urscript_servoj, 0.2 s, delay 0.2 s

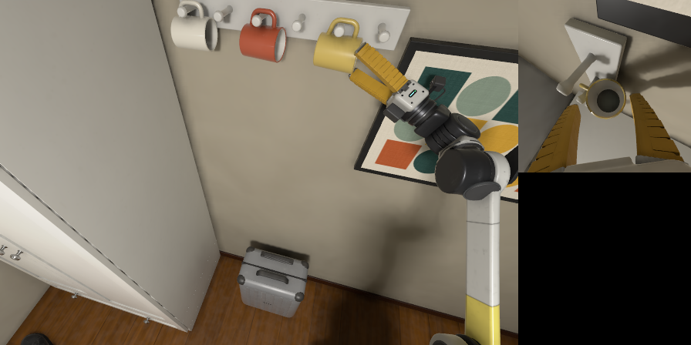R joints 34 15 56 -71 -53 -46, 670 -203 1694, 93 27 26, 37 -47 -80, 92. Torso joints 73. Camera 271 281 2002, 55 -32 -77, -49 -87 1
servoj([0.6015, 0.2646, 0.9773, -1.2342, -0.9172, -0.8000])
rq_move(44)
set_torso([0.073])

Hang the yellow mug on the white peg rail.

servoj([0.6758, 0.0375, 1.1135, -1.2582, -0.9884, -0.7739])
rq_move(0)
